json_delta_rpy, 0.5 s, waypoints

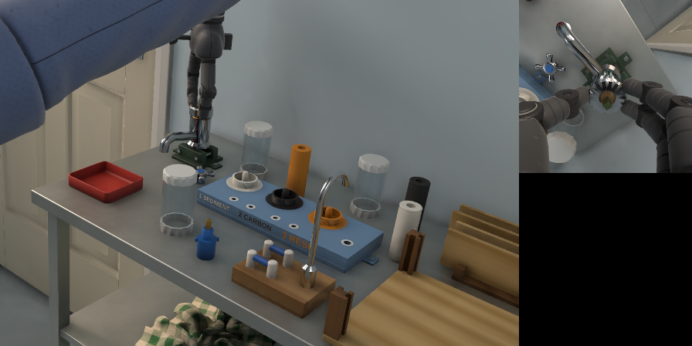R 892 17 942, 0 0 -100, 68 73 0, 39, tips 0 -31 175, 15 30 177, -15 31 177. Camera -181 -831 1425, 77 49 -42, 58 -81 11

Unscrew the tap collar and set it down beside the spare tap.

{"arm": {"position": {"x": 1.8, "y": 0.5, "z": 1.8}, "rotation": {"roll": 0.2, "pitch": -0.1, "yaw": 55.0}, "grip": 0.16, "thumb": {"thumb_x": 0.0, "thumb_y": 34.7, "thumb_z": -14.8}, "index": {"index_x": 0.0, "index_y": -26.9, "index_z": -8.9}, "middle": {"middle_x": 0.0, "middle_y": -27.9, "middle_z": -10.0}}}
